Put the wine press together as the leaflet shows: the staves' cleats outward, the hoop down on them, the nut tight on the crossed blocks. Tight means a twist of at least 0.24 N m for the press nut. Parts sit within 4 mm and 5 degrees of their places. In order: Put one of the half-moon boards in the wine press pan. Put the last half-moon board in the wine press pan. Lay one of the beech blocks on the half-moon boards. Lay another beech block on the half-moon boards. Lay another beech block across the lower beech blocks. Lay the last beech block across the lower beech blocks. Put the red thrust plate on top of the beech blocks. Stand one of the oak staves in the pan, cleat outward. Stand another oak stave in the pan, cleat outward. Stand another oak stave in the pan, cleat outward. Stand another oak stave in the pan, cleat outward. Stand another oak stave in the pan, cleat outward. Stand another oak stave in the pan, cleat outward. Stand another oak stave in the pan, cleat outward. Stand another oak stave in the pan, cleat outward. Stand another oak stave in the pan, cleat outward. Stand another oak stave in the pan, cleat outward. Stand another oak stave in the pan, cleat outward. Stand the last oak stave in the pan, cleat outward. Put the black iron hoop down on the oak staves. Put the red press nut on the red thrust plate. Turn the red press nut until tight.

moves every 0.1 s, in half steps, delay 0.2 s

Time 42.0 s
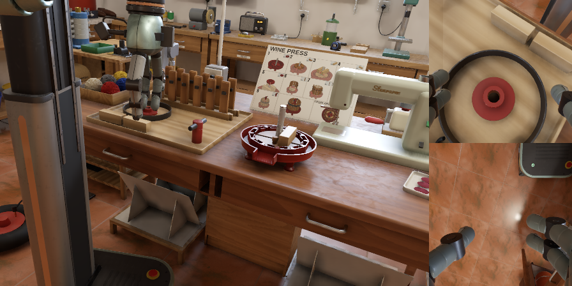C524 R473546393499600491509509599054t500464645i512535646m488535646e397505403 L436588579512575434405490472108t500563646i512438647m488438647e414473586

L470514606539426533500
L500514613546426527500
L525514607544434520500
L543516594538448512500
L550518573528470506500
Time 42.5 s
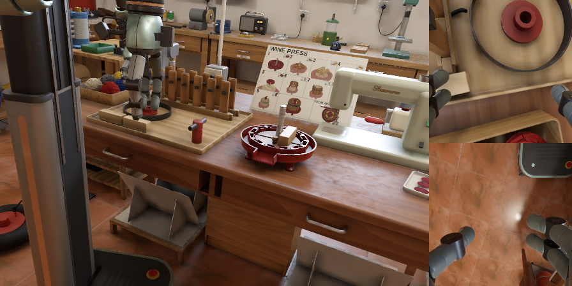C524 R473546393499600491509509599054t500464645i512535646m488535646e397505403 L429593608522594474448488416108t500563646i512438647m488438647e411467588

L546518549516488502500
L536516524508498501500
L524512504504500501500
L511504498
hold
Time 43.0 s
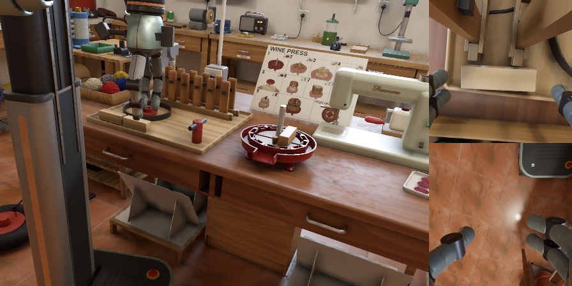C524 R473546393499600491509509599054t500464645i512535646m488535646e397505403 L440598620522597490461499408108t500563646i512438647m488438647e416472588

L501498498
hold
L501502498
L502514501503500499500
L504524501
